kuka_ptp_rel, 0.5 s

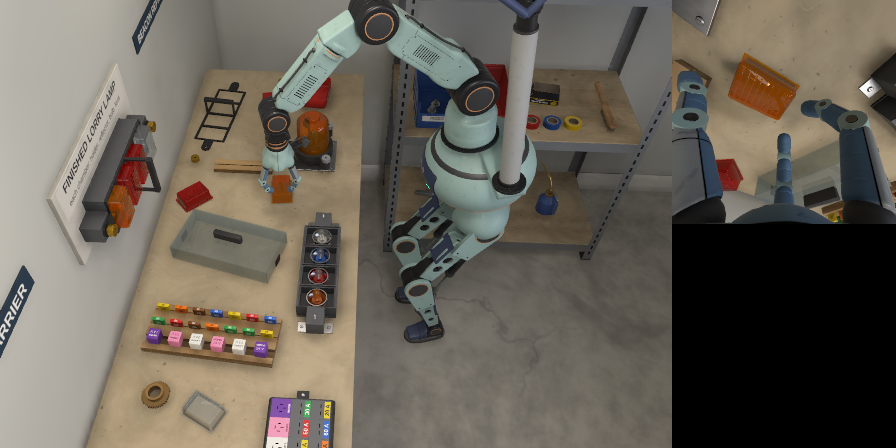R joints -7 35 96 -2 40 -79, 507 60 71, 0 -1 -100, 5 100 -1, 89, tips 0 -97 140, 27 15 147, -26 15 147. Torso joints 271. Base. Camera 506 1306 1323, -8 -65 -76, -99 12 0

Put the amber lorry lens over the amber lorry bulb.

PTP_REL {A1 0.16, A2 4.33, A3 -0.39, A4 0.66, A5 -4.05, A6 0.38}
GRIP(88.4)
SET_thumb({thumb_x 0.0, thumb_y 0.1, thumb_z 0.2})
